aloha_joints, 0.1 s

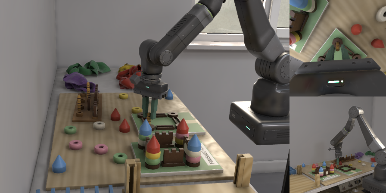R joints -14 44 89 0 47 -31, 554 57 900, 0 0 -100, 71 -70 0, 22. Torso joints 483. Base. Camera 796 1190 1339, -18 -93 -31, -98 18 4
[-0.247, 0.769, 1.554, -0.002, 0.818, -0.544, 0.20, 0.483, 0.000, 0.000, 0.000]

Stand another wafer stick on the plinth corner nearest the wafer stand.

[-0.240, 0.715, 1.532, -0.002, 0.895, -0.543, 0.29, 0.483, 0.000, 0.000, 0.000]
